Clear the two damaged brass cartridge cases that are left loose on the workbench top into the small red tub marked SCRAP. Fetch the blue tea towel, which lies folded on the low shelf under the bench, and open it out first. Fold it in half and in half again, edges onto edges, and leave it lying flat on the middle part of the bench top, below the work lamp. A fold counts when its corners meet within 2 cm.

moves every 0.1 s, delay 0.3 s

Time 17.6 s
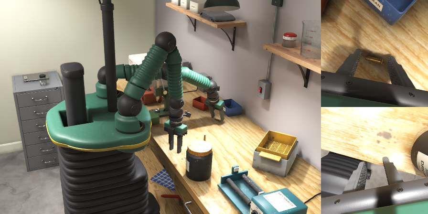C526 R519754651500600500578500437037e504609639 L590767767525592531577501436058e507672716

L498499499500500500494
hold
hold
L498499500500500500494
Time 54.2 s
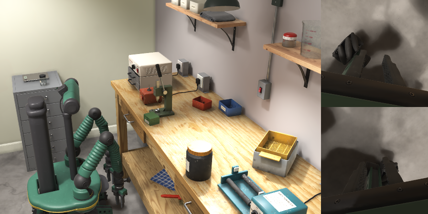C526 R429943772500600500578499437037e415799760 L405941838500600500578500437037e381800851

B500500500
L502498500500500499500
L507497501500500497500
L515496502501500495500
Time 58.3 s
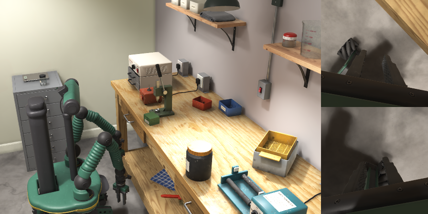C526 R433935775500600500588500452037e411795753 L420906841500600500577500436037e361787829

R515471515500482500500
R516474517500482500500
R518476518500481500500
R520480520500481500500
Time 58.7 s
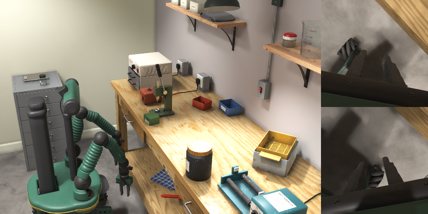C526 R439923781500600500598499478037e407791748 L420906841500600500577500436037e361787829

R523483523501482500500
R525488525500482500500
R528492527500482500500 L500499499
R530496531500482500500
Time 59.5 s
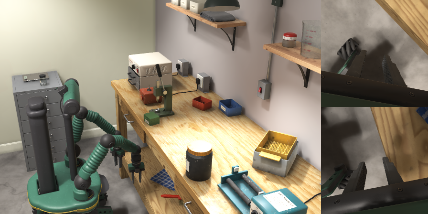C526 R459912801499600500596501529037e417798751 L420906841500600500577500436037e361787829

R534501535500482499500
R534501535501481499500
R534502535501481499500
R531507532501484499500
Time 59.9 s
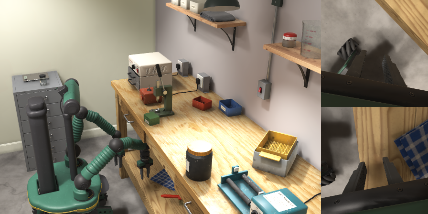C526 R475913817499600499582501557037e431814761 L420906841500600500577500436037e361787829

R526512526501487499500
R515516515501492499500
R505517506
R501510502
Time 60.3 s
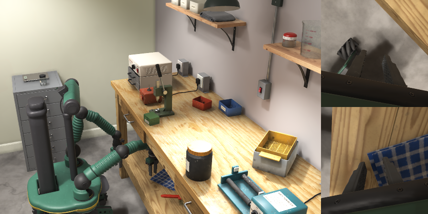C526 R488916830499600500566501575037e437835773 L420906841500600500577500436037e361787829

R500503500500500499500
hold
hold
R500501500
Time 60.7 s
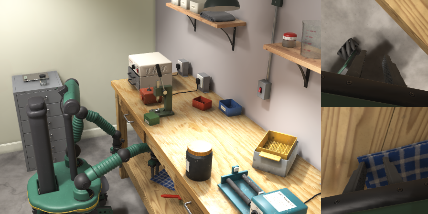C526 R490921832500600500564500577037e438839775 L420906841500600500577500436037e361787829

R500504500
R500506500
R500505500
R500505500
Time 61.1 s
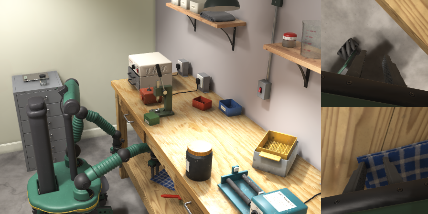C526 R490923832500600500564500577037e438840775 L420906841500600500577500436037e361787829

R500505500
hold
hold
hold
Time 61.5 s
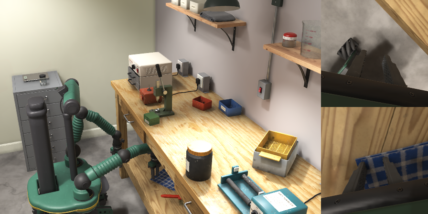C526 R490925832500600500564500577037e438841776 L420906841500600500577500436037e361787829

R501500502500500500490
R502500503500500500490
R502500503500500500490
R502499504
R503499504
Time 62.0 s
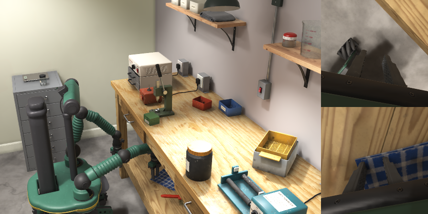C526 R490925832500600500564500577037e438843777 L420906841500600500577500436037e361787829

R503500503500500500490
R503499504500500500490
R502499504500500500490
R502498503500500500491
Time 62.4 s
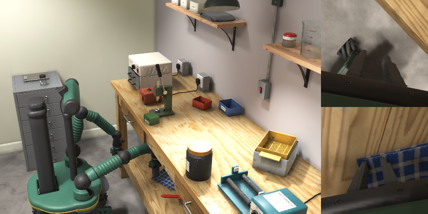C526 R492925834500600500564500577021e437847779 L420906841500600500577500436037e361787829

R501496502500500499495
R500496501
R502494500
R505491498502503498495
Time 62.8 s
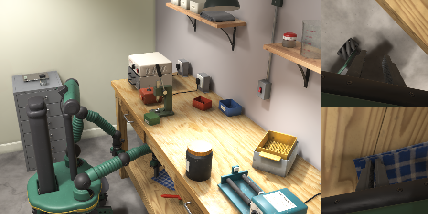C526 R493925835500600500564500577002e436852782 L420906841500600500577500436037e361787829

R507486494504507496500
R512479490507511494500 L501498499
R516476487508513493500 L505499499
R518477484509515494500 L516500497
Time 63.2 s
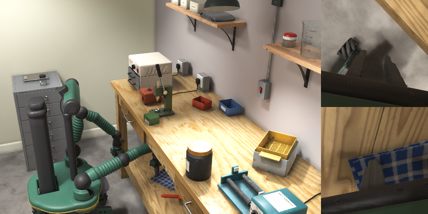C526 R494922835502600501566498575000e437845778 L420906841500600500577500436037e361787829

R520481483509516497500 L529502494
R521488482509515500500 L541504491500500501500
R521492481508515501500 L549504490
R522493481508515502500 L553505490
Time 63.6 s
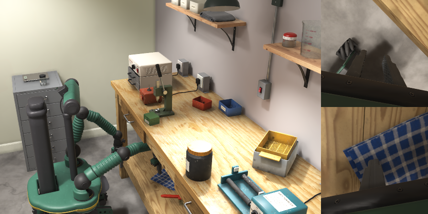C526 R500915830512599510577485562000e438831769 L423906841500600500577500436037e364787829

R522493481508515502500 L554505490
R521494481508514502500 L554505489
R521493481508514502500 L554504489
R522493481508515502500 L554504489
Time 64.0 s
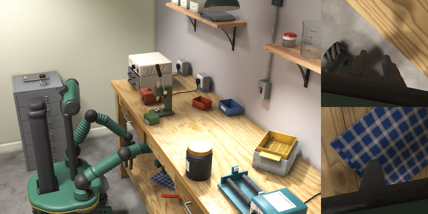C526 R511911822514597520590479537000e442828759 L445909836499600500577501436037e384797830

R522493481508515502500 L554505490
R521493481508514501500 L553505490
R520494482507513501500 L551504491
R515494487505511501500 L539503493
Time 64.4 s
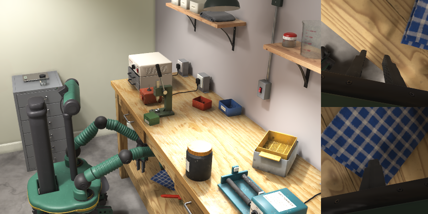C526 R520908813517594528597479514000e444829752 L468911832498600500577501436037e401812828

R510496492504507501500 L525502496
R504497496 L513499498
R501498498
R499498500
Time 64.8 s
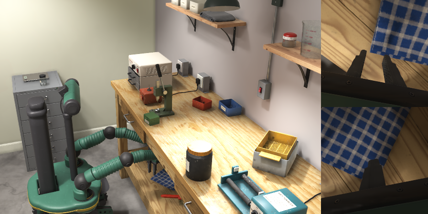C526 R528907807520592534598480495000e446830748 L487914828498600500577501436037e412830827

hold
hold
hold
L499499501
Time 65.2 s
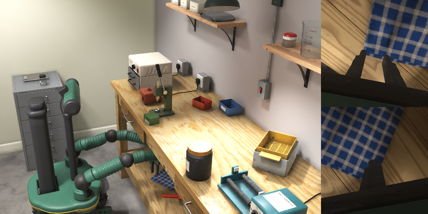C526 R529906806521591535598480494000e446830747 L489914828499600500577501436037e412831826

hold
L499498501
hold
hold
hold
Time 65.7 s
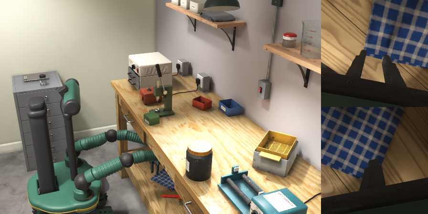C526 R529906806521592535598480494000e446830747 L489914828499600500577500436037e412831827

R495499503498498500540 L492498502
R489501507497494500540 L483497505
R482502512495489500540 L472494508
R477503515493486501531 L464494510
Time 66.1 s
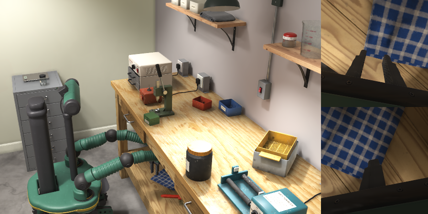C526 R528907807520592534598480495000e446830748 L488914828499600500577501436037e411829827

R474504518492484501500 L459493512
R473505518492484501500 L458494513
R473505518492484500500 L458494512500501501500
R474504517492484500500 L459494512
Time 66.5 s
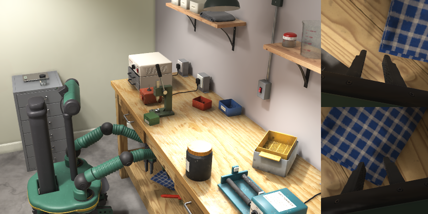C526 R519909813513595529597482516043e445830753 L474912832500600500577500436037e402813829

R474504517492484501500 L459494512
R474504517492484501500 L459494512
R474504517492484501500 L458494512
R474504517493484501500 L459494512
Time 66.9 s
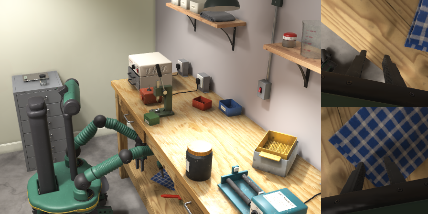C526 R508911820506598520591486540043e442831760 L457910837500600500576500435037e390801830

R475505516493484501500 L461494512
R476507516492484500500 L464494511500501501500
R480513514493486500500 L473496508
R484520511494488501500 L484497504
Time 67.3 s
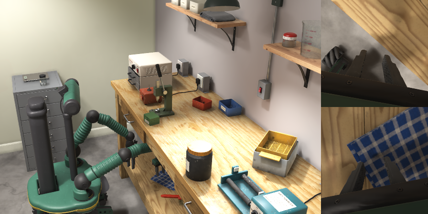C526 R497914827501600510578493562043e440834768 L440908843500600500576500435037e377793831

R491520506496492501500 L493498501
R495516504498495500500
R498511501
R500509500
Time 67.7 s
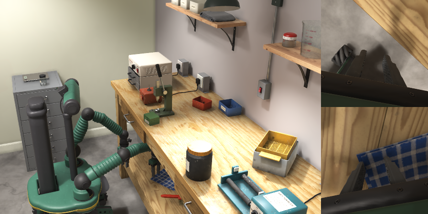C526 R491921832500600500566500575043e438840776 L432907845500600500576500435037e372790832

hold
L500499500
R500501499
hold
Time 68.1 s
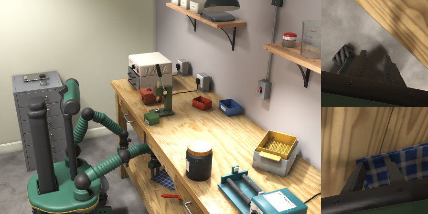C526 R490925833500600500565500576043e438843777 L432907845499600500576501435037e372790832

hold
hold
hold
L500499499
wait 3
R501500501500500500490
R502500502500500500490
R502500502500500500490
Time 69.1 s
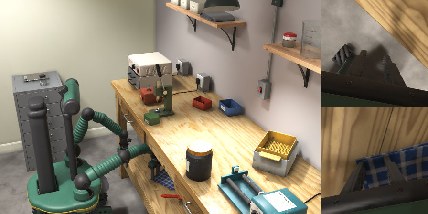C526 R490925833500600500565500576043e438843777 L432907845499600500576501435037e372791832

R502500502500501500490
R502500503
R502500503500500500497
hold
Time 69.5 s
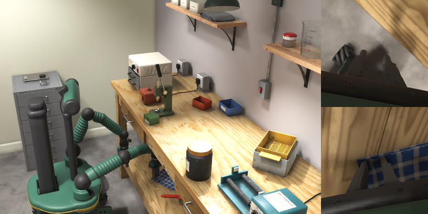C526 R491925834500600500565500576024e437846778 L432907845499600500576501435037e372791832

hold
R500500500
hold
hold
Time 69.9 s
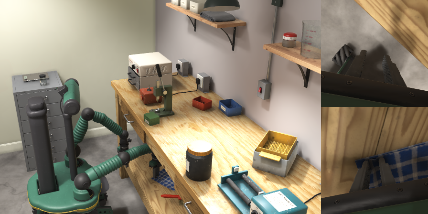C526 R492925835500600500565500576021e437848780 L432907845499600500576501435037e372791832

R500500500500500500490
R501500500500500500490
R501501501500500500490
R500500501501500500494
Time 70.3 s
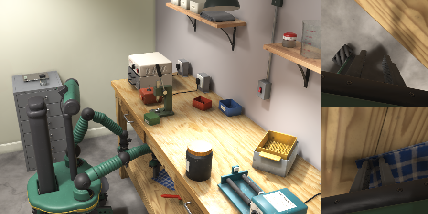C526 R492925835500600500565500576020e437849780 L432907845499600500576501435037e372791832

R499500500500500499495
R499499499
R500496500500500500500
R500493500
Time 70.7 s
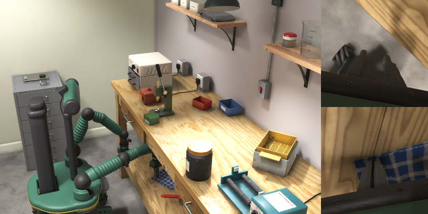C526 R492925835500600500565500576003e437850781 L432907845499600500576501435037e372791832

R502490499501502499500
R504488497502504498500
R507485495504507496500
R508481494505509495500
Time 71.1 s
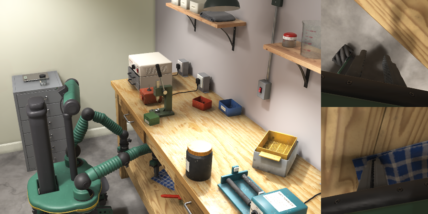C526 R493923835501600500566499575003e437849780 L432907845499600500576501435037e372791832

R507482494504508496500
R505488495503505498500
R502494497
R500496499501501499500
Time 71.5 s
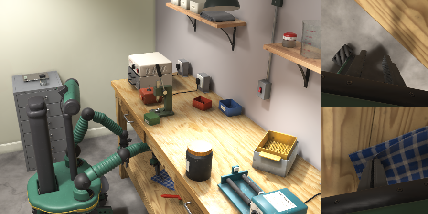C526 R496917833507600505573491568003e437836774 L432907845499600500576501435037e372791832

hold
R500498500500500500500
hold
hold
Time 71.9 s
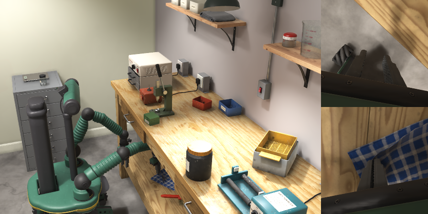C526 R497916832508599507575489566003e437834772 L432907845499600500576501435037e372791832

R503498497501502500500 L506499498500500500507
R508497493503505500500 L514500495
R514495488505509500500 L525502492
R519492485507513500500 L534503489
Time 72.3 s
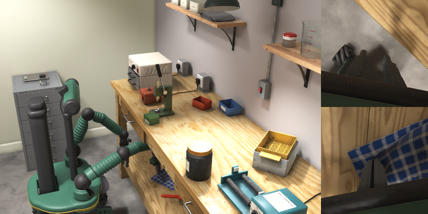C526 R497915832508599507575489565003e438834772 L433907845499600500576501435044e373791832

R521492483508515500500 L538503488
R522492482509515500500 L539503488
R522492482509514500500 L540503488
R522492482509514500500 L540503488
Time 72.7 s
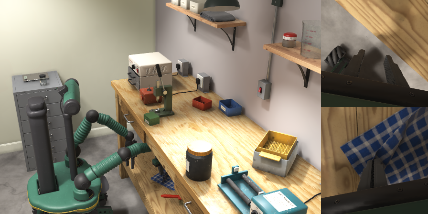C526 R505914826510598515585484550003e440831766 L446909841498600500576501435044e383796831

R522492482508515500500 L540503488
R522491482508515500500e507500480 L539503488
R522491482508515500500 L539504488
R523492482509514500500 L540503488
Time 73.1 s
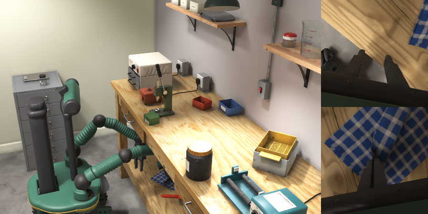C526 R514911819514596525594479528003e443829757 L463911835498600500576501435044e395806830

R522492483508514500500 L539503488
R521492483508514500500 L537503489
R516493487506511500500 L529502492
R511495490504507500500 L519501494
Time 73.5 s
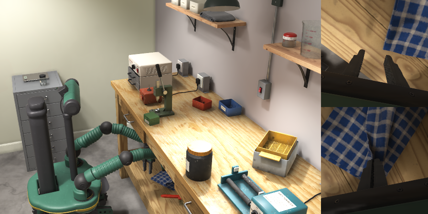C526 R524908811520592533597478505003e445829749 L480913830498600500576501435044e406820828

L509499497
hold
hold
hold
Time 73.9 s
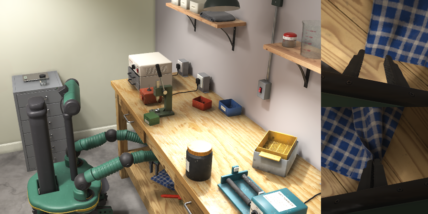C526 R529906807524590536597478492003e445829746 L488914827498600500576501435044e412830826

R500498500
R500498500500501500500
hold
L500498501
hold
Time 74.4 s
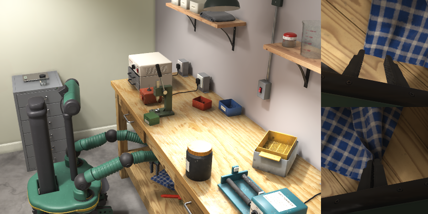C526 R529906807524590536597478492003e446829746 L489914827499600500576501435044e412831826

hold
L499499500
hold
R500498499501501501500 L499501500500499499500
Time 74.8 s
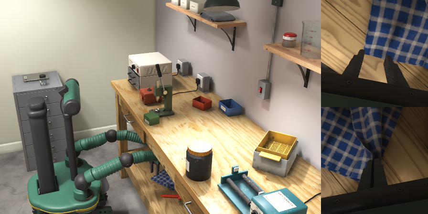C526 R529906807524590536597478491003e446829746 L489914828499600500576501435044e412831826

R501498499501505502500 L499506501
R502498498502509503500 L499513502500498500500
R501499499503511504500 L500518503500497500500
R502499497503512505500 L500519502500497500500
R502498497503513505500 L499516501
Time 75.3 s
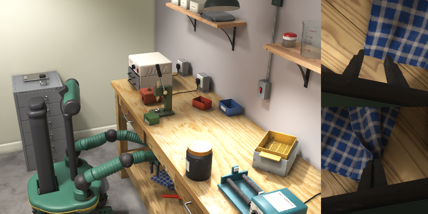C526 R530906807524590536597481484003e446829746 L489917828499600500577500436044e413831826

R502498498503512504500 L499512501
R502498498503510504500 L500508501
R502498499502507503500 L500505500
hold
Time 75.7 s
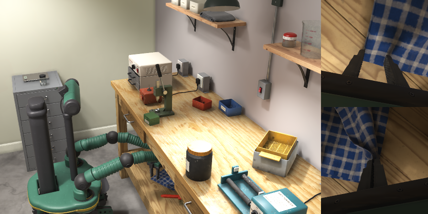C526 R531906805524590536594489466003e446830747 L489925829499600500579501438044e414835827

R499499500 L499501500500499500500
hold
L499501500500500500500
hold
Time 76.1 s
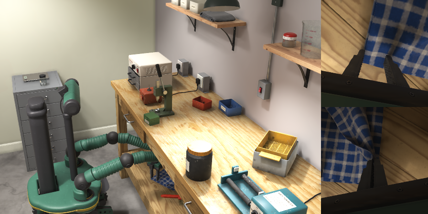C526 R531906805524590536591492460003e446830747 L489926829499600500579500439044e414835827

hold
R500499500501503501500 L501501499500500500490
R500499499502507502500 L502501498500500500490
R501499499502509503500 L503501497500500500490
R501498499502509504500 L502501497500500500490
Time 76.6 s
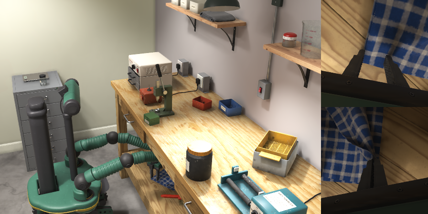C526 R532906805524590536591493459003e446830747 L489926829500600500579500438043e414835827

R500499500502510504500 L502501497500500500490
R500498499503511504500 L502502497500500500490
R501498499503511505500 L502502498500500500490
R501499498503512505500 L501502499500500500492
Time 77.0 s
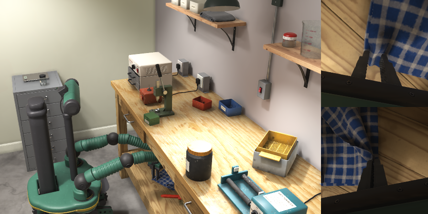C526 R532907805524590536585499447003e446830747 L490925828500600500579500439024e415837826

R500499499503513505500 L500502499500500500493
R501498499504514505500
R501499499504515506500 L499501499
R501499500504514506500 L499500499
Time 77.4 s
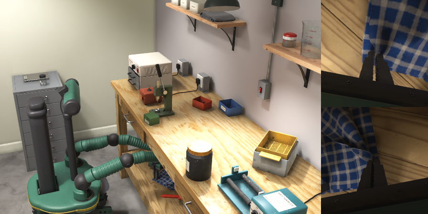C526 R532906804524590536574507433003e446831748 L491926827500600500579500439008e415839826

R500498499503513505500 L500497498
R500498499503513505500 L500494498
R501498500503512505500 L500490498
R501499499503511505500 L500486497
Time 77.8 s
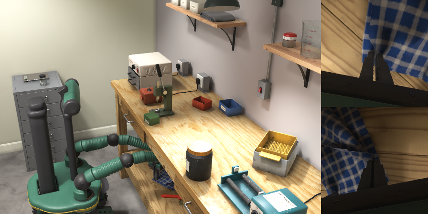C526 R533907804524590536557517420003e446831749 L491925827500600500579500439007e415839826

R500499499503510504500 L500480495
R500497499503510503500 L500476494
R500497499502509503500 L500478495
R501498499501507503500 L500485496
